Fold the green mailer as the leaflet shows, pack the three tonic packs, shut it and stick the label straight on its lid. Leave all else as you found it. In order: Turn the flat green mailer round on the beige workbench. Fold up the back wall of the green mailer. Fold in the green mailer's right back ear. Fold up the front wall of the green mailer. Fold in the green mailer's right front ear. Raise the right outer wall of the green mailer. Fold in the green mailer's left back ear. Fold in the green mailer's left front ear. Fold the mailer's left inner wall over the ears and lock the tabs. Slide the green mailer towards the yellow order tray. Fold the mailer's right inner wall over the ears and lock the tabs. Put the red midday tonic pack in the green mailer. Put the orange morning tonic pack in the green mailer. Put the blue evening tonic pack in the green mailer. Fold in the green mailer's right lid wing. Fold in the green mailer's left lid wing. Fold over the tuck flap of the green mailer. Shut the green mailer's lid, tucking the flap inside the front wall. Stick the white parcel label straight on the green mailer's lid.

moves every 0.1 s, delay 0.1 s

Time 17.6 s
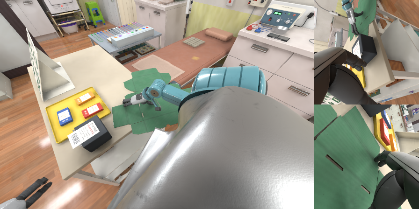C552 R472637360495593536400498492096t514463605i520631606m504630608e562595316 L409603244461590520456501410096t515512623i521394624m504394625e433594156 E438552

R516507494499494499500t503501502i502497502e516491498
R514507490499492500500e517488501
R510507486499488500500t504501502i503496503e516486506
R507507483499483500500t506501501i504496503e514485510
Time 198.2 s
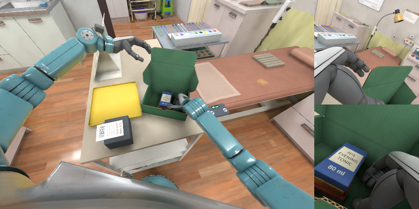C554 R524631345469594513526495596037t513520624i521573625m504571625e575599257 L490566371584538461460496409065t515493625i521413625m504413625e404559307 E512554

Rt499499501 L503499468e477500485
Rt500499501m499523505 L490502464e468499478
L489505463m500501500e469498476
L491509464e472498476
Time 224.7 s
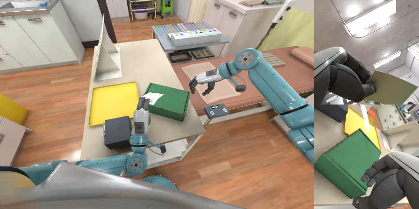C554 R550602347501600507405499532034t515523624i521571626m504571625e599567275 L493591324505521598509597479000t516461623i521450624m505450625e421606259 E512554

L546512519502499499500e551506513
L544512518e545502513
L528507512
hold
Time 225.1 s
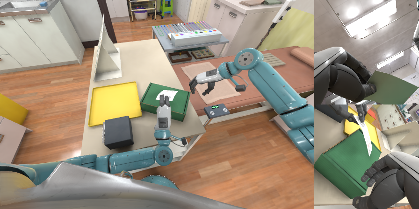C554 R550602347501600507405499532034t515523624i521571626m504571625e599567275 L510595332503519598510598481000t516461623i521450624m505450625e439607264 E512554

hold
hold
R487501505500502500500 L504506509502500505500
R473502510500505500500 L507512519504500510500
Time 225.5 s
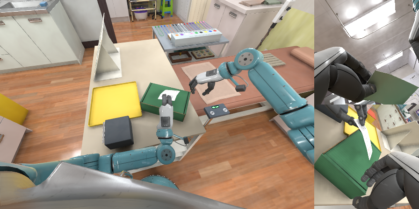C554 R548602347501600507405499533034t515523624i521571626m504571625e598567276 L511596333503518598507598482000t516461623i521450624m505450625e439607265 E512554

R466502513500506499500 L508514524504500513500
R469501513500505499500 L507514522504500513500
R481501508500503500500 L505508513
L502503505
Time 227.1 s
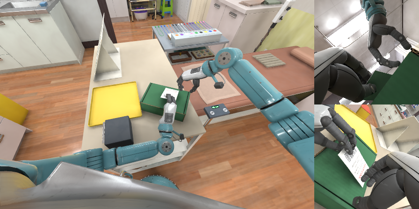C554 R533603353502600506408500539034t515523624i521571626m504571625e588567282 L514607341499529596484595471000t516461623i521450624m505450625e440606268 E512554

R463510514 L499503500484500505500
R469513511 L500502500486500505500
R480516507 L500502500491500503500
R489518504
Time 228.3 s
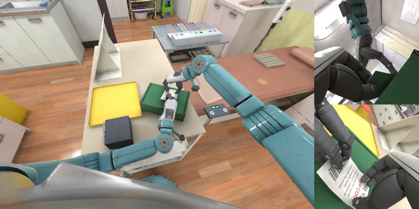C554 R519612359502600507408499539034t515522624i521571625m504571625e575569286 L514609341496547588479586453000t516461623i521450624m505450625e440607264 E512554

Rt501501500
hold
hold
R501504499t500498500i500501500m500502500 L501498501t500494498i500504499m500503498
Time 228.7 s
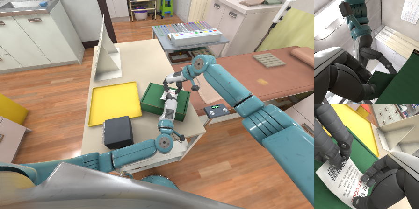C554 R519612359502600507408499539034t515523624i521572625m504571625e574569286 L514609341496547588479586453000t516461623i521450624m505450625e440607264 E512554

R502507499 L501497501t500499500i500501500m500501500
Rt500497500 L501496502t500501500i500499500m500499500
R501507499i500501500 L501496502t500502500i500498500m500498500
Rt501496500i500502500 L501496503t500502500i500498500m500497500
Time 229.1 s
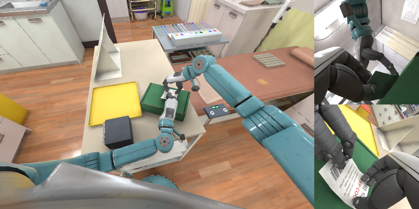C554 R519612359502600508408498539035t515523624i521572625m504573625e575569286 L514608341496547588479586453000t516462623i521448625m505449625e440607265 E512554

Rt501496501 L501496502t500503500i500497500m500497500
R502507499 Lt500507500i500492500m500491500
Rt501495501 L500499500t500509500i500492500m500490500
Rt501495501 L500500499t500509501i500493501
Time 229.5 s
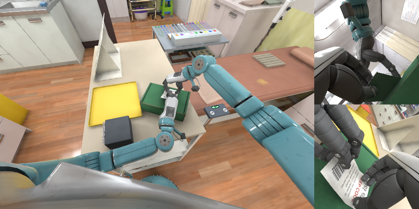C554 R519612359502600508408499539035t515523624i521573625m504573625e575569286 L514606342496547588479586453012t516469624i521442624m505441625e440607265 E512554

Rt501494501 L499500498t499507501i500496501
Ri500502501 L499500498
R501508499t501493501 L499500498
L499500498i500499500
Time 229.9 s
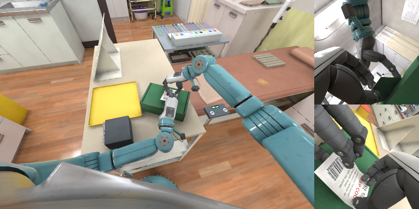C554 R519612359502600508408498539035t515522624i521572625m504573625e575569286 L514606341496547588479586453023t517476625i521438625m505437625e440607265 E512554

R502508499 L499500498t497499499
R502508499499500499500t501493501i500504500 L499500497t497498499
Lt497498499
L499500497t497498499
Rt501493501 L499500497t496497500
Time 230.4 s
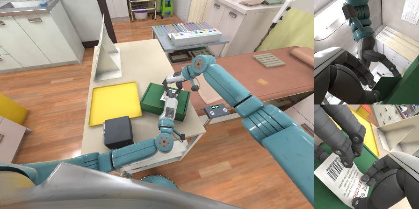C554 R519612359502600507408499539037t515521624i521573625m504573625e574569286 L514606340496547588479586453022t516474624i521437625m505437625e440607264 E512554

Ri500503501 L499500497
R503509499 L499499497
L499499497t500498500
Rt501494501 L500500499t502498500
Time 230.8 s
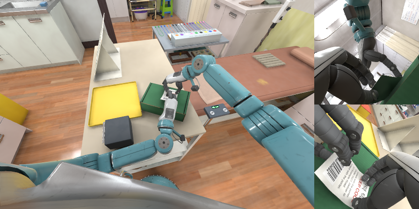C554 R519612359502600508408499539038t515520624i521573625m504573625e574569286 L513606339496547588479586453020t513472624i521437625m505437625e439607264 E512554

L500501500t502497500
Lt501498500
hold
hold
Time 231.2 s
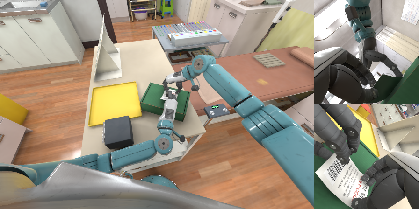C554 R519612359502600508408499539039t515520625i521573626m504573625e574569286 L513606339496547588479586453017t515469624i521437625m505437625e439607264 E512554

Rt500495501
hold
L501501502
Rt500496501
hold
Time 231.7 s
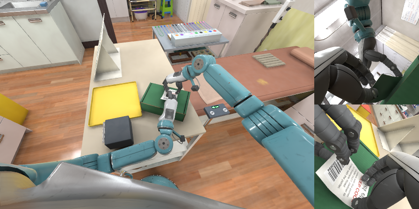C554 R519612359502600507408499539038t515520625i521573626m504573625e574569286 L513606339496547588479586453017t515469624i521437625m505437625e439607264 E512554

hold
R500501501
Rt500496500i501502500
hold
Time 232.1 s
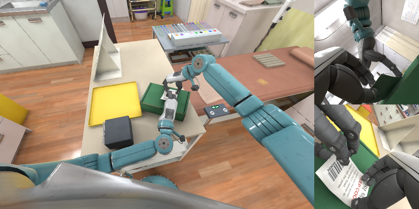C554 R519612359503600507408500539042t516517626i521575626m504573625e574568286 L513606339496547588479586453017t515469624i521437625m505437625e439607263 E512554

Rt500501499i501500500
Rt500502499
R500500500i500499500
Rt500502500
Ri499498500
hold
R500501500t499499500i499501500m500502500
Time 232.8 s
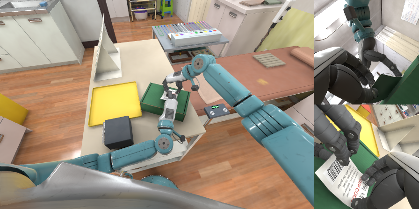C554 R519612359502600507408499539039t516520625i521574626m504573625e574568286 L513606339496547588479586453017t515469624i521437625m505437625e439607263 E512554

R501505500 L499500498
R502509499i500502499m500502500 L498500495
R503510499 L498501493
Ri500502500 L497502492500500498500
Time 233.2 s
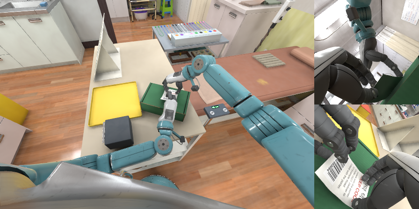C554 R519613359502600508408499539040t515520624i521575625m504575625e574569286 L513606338496547588479586453017t515469624i521437625m505437625e438608263 E512554

Rt500498500i500502500 L492503488501498493500
Rt500497500 L487505484501497487500
L486509483501496486500
L487512486501496488500
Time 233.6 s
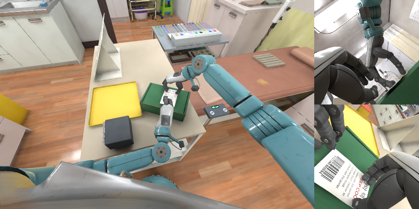C554 R519613359502600507408499539040t515520624i521575625m504575625e574569286 L508609330500546589496589454017t515469624i521437625m505437625e436609257 E512554

R502510500t500497501i500502501 L492516496500497492500
R502510499t500496501 L498518505500499497500
R500510493 L501512507
R497511486t501496501
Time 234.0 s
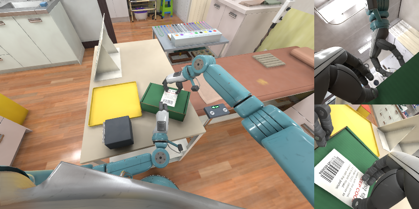C554 R519612358502600508408499539040t514520624i520575625m504575625e575569285 L506614331501545589501589455017t515469624i521437625m505437625e436609256 E512554

R495511480499500500500i501502501
R494511478t504496501 Lt501500500
R494511478t505498501i502501501
R494511478t506498501i502500501
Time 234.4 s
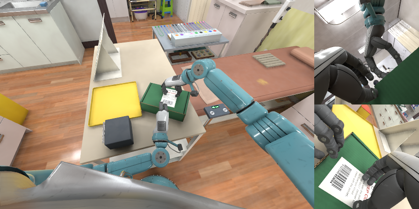C554 R517613351502600509408498539045t511516624i520577626m504575625e579573282 L506614331501545589501589455017t514469624i521437625m505437625e436609256 E512554

R495511478t507499501
R494511478t506501500i502499500 Lt501500500
R494511478
R494511479t505502500i501498500
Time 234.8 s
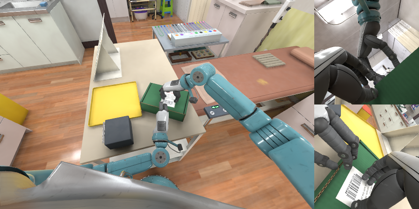C554 R514613343502600509408498540045t514515625i521576626m504575625e582577279 L506614331501545589501589454017t515469624i521437625m505437625e435609256 E512554

R496511485t506503500
R498510491t503504500i500497500m500499500 Lt502500500
R499501495t502509499i500495499m500498500
R501490496t502512498i500492498m500497499 L499500500
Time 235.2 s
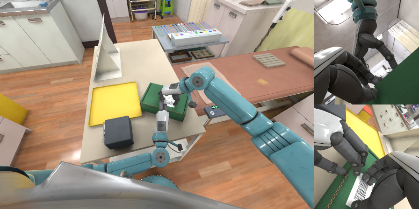C554 R513613340502600508408499539043t515516625i521575626m504574625e583578277 L506614331501546589501589454017t515469624i521437625m505437625e435609256 E512554

R507481496t501510499i500494499 L495498494
R515477495t499496500i500504500m500502500 L489494487
R528480491t499493501i500506501 L483489488t499500500e480498495
R539484488 L478484494e476497499
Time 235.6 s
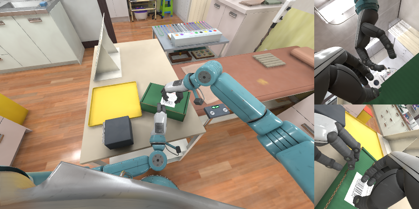C554 R520605337502600507408499539038t515521624i521573625m504574625e589575276 L502612327501546589501589454017t516469624i521437625m505437625e431609253 E512554

R547487485 L473478503e473495501
R549487484 L468473509e470493504
R549486484 L465471513
R549488484 L464471515
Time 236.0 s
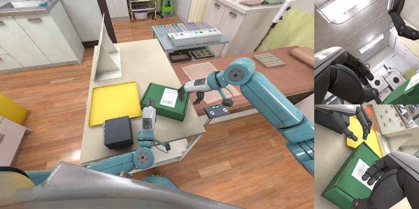C554 R540599331502600508408499539042t515519624i521575625m504575625e604572267 L489601330502546589501589454017t515469624i521437625m505437625e418606255 E512554

R549488484 L464470516
R547488485 L467471515
R531492490 L478480510
R512497497
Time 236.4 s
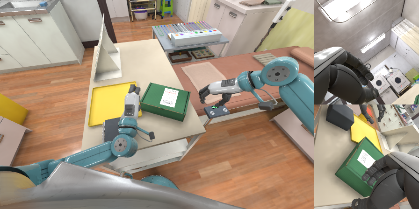C554 R558594325502600508408499539042t515518624i521575625m504575625e615568257 L476590335502546589501589454017t515469624i521437625m505437625e406600258 E512554

hold
hold
hold
hold
hold
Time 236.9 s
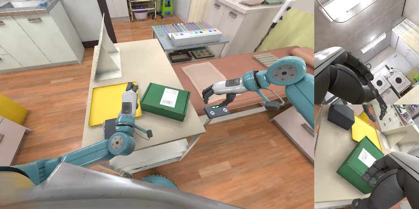C554 R559594325502600507408499539042t515518624i521575625m504575625e615568257 L476589335501545589501589454017t515469624i521437625m505437625e406600258 E512554

L499500499
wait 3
Rt500495500i500505500m500505500 Lt500505500i500495500m499495500
Rt500490500i500511500m500511500 Lt500511500i500489500m499489500
Rt500485500i500516500m500515500 Lt500516500i500484500m500484500
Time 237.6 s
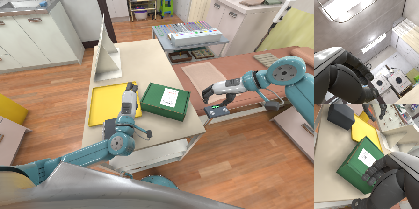C554 R559594325502600507408499539046t515516624i521577625m504578625e615568257 L476589335501546589501589454021t515471624i521435625m504435625e406600257 E512554

Rt500483500i500517500m500516500 Lt500518500i500482500m500482500
Ri500511500 Lt500514500i500487500
Lt500508500
hold
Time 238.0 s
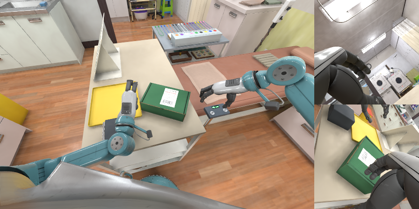C554 R559594325502600507408499539081t515499625i521595625m504595625e615568257 L476589335501546589501589454059t515490624i521416625m504416625e406600257 E512554

Lm500499500
hold
hold
hold
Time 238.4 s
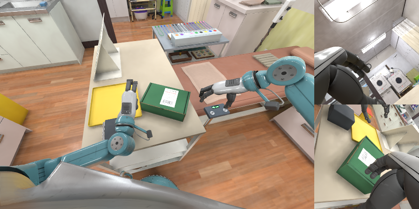C554 R559594325502600507408499539083t515497624i521596625m504595625e615568257 L476589335501546589501589454062t515492624i521415625m504415625e406600257 E512554

hold
hold
hold
hold
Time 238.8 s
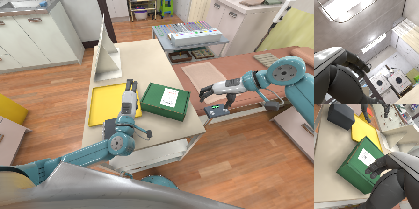C554 R559594325502600507408499539083t515497624i521596625m504595625e615568257 L476589335501546589501589454062t515492624i521415625m504415625e406600257 E512554

done
